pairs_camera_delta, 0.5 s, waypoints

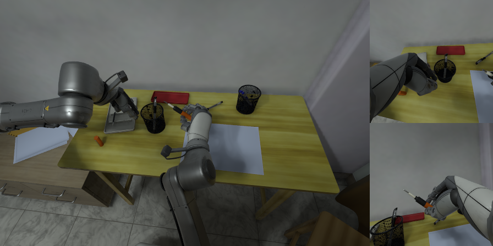R 4 -32 629, -35 -28 89, 51 -86 -7, 9, tips 16 33 135, 25 59 135, 5 59 134, -12 69 132. L -175 -30 636, 42 65 64, 32 55 -77, 4, tips 17 -40 134, 26 -59 135, 7 -60 135, -11 -46 60. Base. Camera 627, -6 -62 -78

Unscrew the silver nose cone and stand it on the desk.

R: position x=+0 y=+0 z=+0 grip=-9 thumb thumb_x=+8 thumb_y=+41 thumb_z=-19 index index_x=-5 index_y=-25 index_z=-13 middle middle_x=+1 middle_y=-12 middle_z=-7 ring ring_x=+0 ring_y=+0 ring_z=+0 | L: position x=-70 y=+64 z=+65 rotation rx=+10.1 ry=-6.4 rz=+24.3 grip=-4 thumb thumb_x=-1 thumb_y=-15 thumb_z=-5 index index_x=-1 index_y=+4 index_z=-2 middle middle_x=-2 middle_y=+13 middle_z=-7 ring ring_x=+0 ring_y=+1 ring_z=+1 | base forward=+0 left=+0 turn_left=+0.0
